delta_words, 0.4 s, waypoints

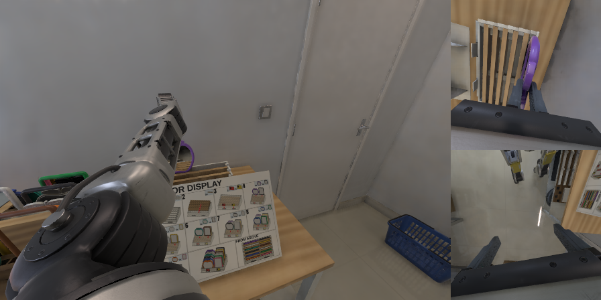R 295 158 -20, 0 100 0, -57 0 82, 110. L -253 288 668, -1 100 4, -29 -4 96, 15. Base. Head 55 25. Camera 563, 0 42 91, 100 0 0

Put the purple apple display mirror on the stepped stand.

R right 0 L right 1 down 32 tipnear 1 close 15 B500500500
